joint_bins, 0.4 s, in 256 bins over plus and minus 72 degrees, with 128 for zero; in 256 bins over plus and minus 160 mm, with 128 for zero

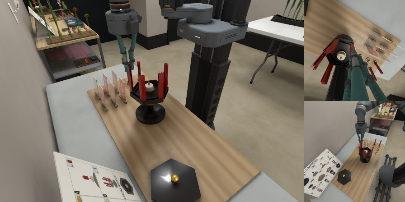R joints 29 -60 42 70 -23 80 -60, 580 162 282, 0 0 -100, 94 -35 0, 11. Torso joints 846. Base. Camera 809 723 594, -39 -67 -63, -85 53 -3

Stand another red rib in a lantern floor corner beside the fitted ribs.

128 128 129 128 129 127 128 0 128 128 128 128
